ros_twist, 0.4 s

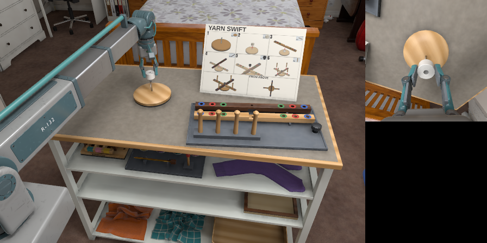R 816 -157 126, 0 0 -100, -50 87 0, 38. Base. Camera -293 -534 778, 76 17 -62, 18 -98 -4

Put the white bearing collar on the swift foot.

twist: {linear: {x: 0.002, y: 0.000, z: -0.093}, angular: {x: 0.00, y: 0.00, z: 0.00}}
gripper: {position: 0.000}
cmd_vel: {linear: {x: 0.000, y: 0.000}, angular: {z: 0.000}}
